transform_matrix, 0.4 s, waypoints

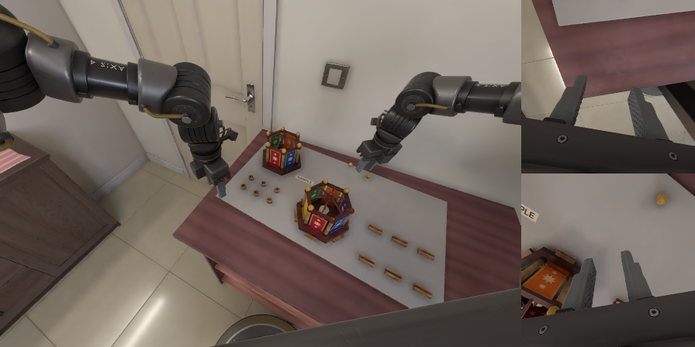R 550 -440 148, 12 2 -99, 8 -100 -1, 31. L 495 60 205, -1 0 -100, -87 -50 0, 50. Base. Camera 128 -12 663, 65 -10 -75, -15 -99 0
right matrix: 0.990 0.084 0.116 0.550 0.082 -0.996 0.017 -0.440 0.117 -0.007 -0.993 0.148; gripper: 0.031
left matrix: 0.500 -0.866 -0.006 0.495 -0.866 -0.500 0.000 0.060 -0.003 0.005 -1.000 0.205; gripper: 0.050
base: 0.000 0.000 0.000

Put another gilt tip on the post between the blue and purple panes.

right matrix: 0.982 0.084 0.170 0.598 0.084 -0.996 0.012 -0.534 0.170 0.003 -0.985 0.080
